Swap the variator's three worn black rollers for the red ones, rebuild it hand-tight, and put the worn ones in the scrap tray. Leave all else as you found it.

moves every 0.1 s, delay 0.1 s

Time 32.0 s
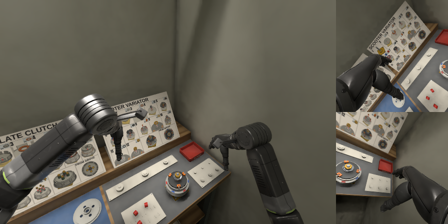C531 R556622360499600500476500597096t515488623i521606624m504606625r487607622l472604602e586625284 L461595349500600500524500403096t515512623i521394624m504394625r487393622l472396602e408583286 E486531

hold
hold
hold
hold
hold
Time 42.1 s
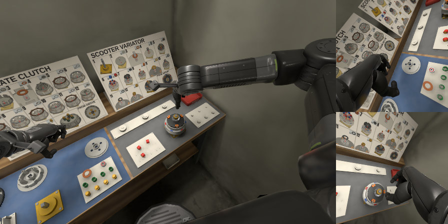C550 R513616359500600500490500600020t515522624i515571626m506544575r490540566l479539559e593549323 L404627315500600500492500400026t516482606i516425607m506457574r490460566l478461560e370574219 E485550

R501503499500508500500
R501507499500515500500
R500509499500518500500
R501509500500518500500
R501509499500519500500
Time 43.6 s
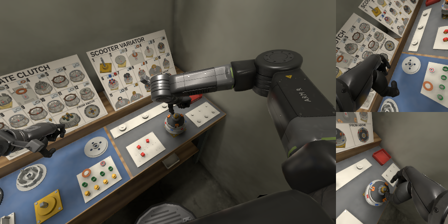C550 R513627359500600500568500573020t515522624i515571626m506544575r490540566l479539559e572558330 L404626315500600500492500400026t516482606i516425607m506457574r490460566l478461560e370574219 E485550

R501508499500518500500e485506501
R501505499500511500500
hold
hold
hold
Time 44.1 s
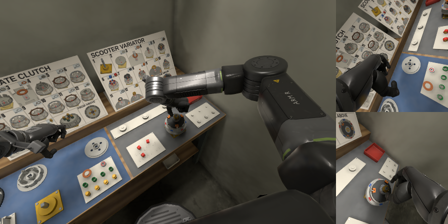C550 R513631359500600500582500558020t515522624i515571626m506544575r490540566l479539559e567563330 L404627315500600500492500400026t516482606i516425607m506457574r490460566l478461560e370574219 E485550

hold
R502504500
R502509501
R502512500
R501511500
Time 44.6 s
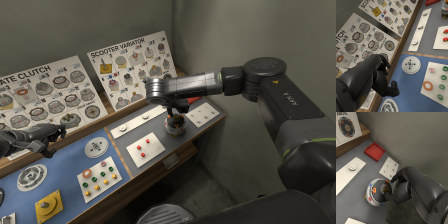C550 R514634359500600500582500558020t515522624i515571626m506544575r490540566l479539559e567564330 L404627315500600500492500400026t516482606i516425607m506457574r490460566l478461560e370574219 E485550

R502511500
R502510500
R502506499
hold
hold
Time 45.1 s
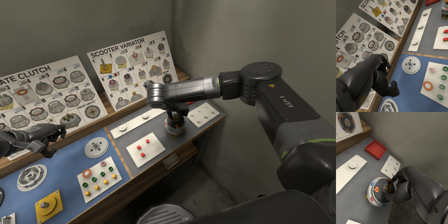C550 R514639360500600500581500558020t515522624i515571626m506544575r490540566l479539559e566567329 L404627315500600500492500400026t516482606i516425607m506457574r490460566l478461560e370574219 E485550

Rt500503500i500496500
Rt500505500i500494500
Ri500494500
Rt500505500i500494500
R501500500500497500500t500505500i500493500
R501500500500481500500i501493500
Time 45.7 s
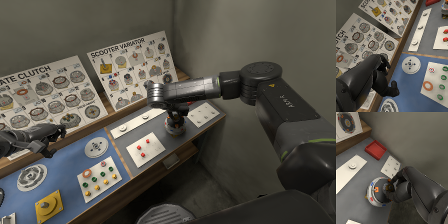C550 R514638360500600500581500558011t515528624i515565626m506544575r490540566l479539559e566566330 L404627315500600500492500400026t516482606i516425607m506457574r490460566l478461560e370574219 E485550

R501500499500463500500t500500499i500496499e526487498
R502500499500453500500t501516495i503482493m500500498r500500498l500500499
R502500499500451500500t502532487i506468484m500500497r500500497l500500497e538485493
R501499499500451501500t503535485i507467483l501500497
R501499499500451501500i507466482m500500497r500500497e539485488
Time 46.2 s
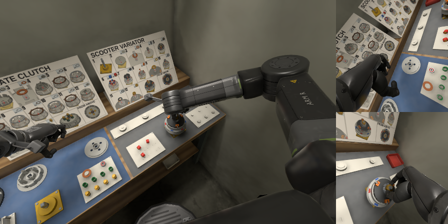C550 R514639360501600500526500597009t517528624i515562626m506544573r490540564l478540558e578561328 L404627315500600500492500400026t516482606i516425607m506457574r490460566l478461560e370574219 E485550

R501499498500451500500t504539482i508462479m500500497r500500497l501501498
R501499498500450500500t505542478i509459475m500500497l501501498
R502499498499451500500m500500497r500500497l500500498e522483490
R502499498499453501500m500500497l500500498
R502499499500467501500m500500497r500501497l500500498e502478498
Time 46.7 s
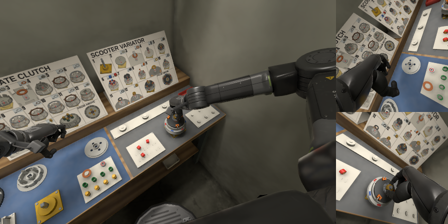C550 R513638359501600500443501582008t516530624i515563626m506544568r490540560l479540554e594554322 L404627315500600500492500400026t516482606i516425607m506457574r490460566l478461560e370574219 E485550

R502499500500481501500
R501499500499489500500m500500497r500501498l500501498
R501499500499490500500
R501499499500491500500m500500497r500501498
R502499499500491500500
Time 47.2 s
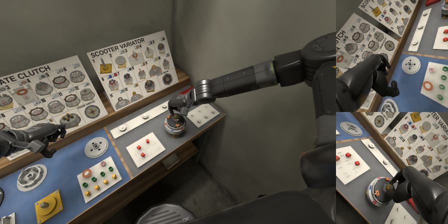C550 R514638360500600500420500560008t516530624i515563626m506544564r490541557l478541552e593545322 L404627315500600500492500400026t516482606i516425607m506457574r490460566l478461560e370574219 E485550

R501500498499490500500
R501499500500490500500t505540479m500501499r499502499l500501499
R502499501500491499500e484485504 L501499499
R502499500500491499500t505540480m500501500e497499501
R502499500500494500500t503533485i507465481m500500502r500500502l500499501
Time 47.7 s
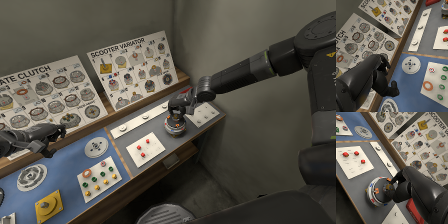C550 R514639360500600500411500546008t516531624i516563626m507545562r490543556l478542551e587537324 L404627315500600500492500400026t516482606i516425607m506457574r490460566l478461560e370574219 E485550

R502499500500497500500t500514495i502484493m500497504r501497503l502497503e504503499
Rt499497500i500503499m500499509r500499506l501498507
Rt499493501i500507500m500499506r500498508l501498507
Rt498492501i500507500m500500504
Ri500506500m500500502r500499504
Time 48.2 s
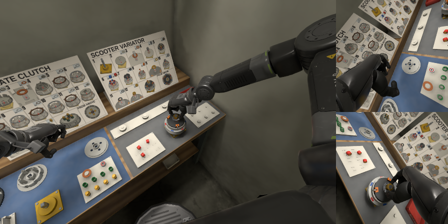C550 R514639360500600500409500542013t516527624i515567625m507543570r490541563l479539558e587538324 L404627315500600500492500400026t516482606i516425607m506457574r490460566l478461560e370574219 E485550

Rt500498500i500502500m500500502r500500502l500500501
R500499499i500499500m500500502l500500501
R499498499t500501500i500499500m500501503
R497497501m500500502
R495497508e505512500
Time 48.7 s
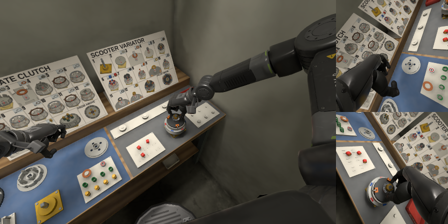C550 R513638360500600500409500542018t515523624i515570625m507543573r490540566l479539559e587538324 L404627315500600500492500400026t516482606i516425607m506457574r490460566l478461560e370574219 E485550

R494498515e508522500
R491498517e502522502
R486499513e495518504
R482499503t500505499e493512504
R482499492t502505499e494507503
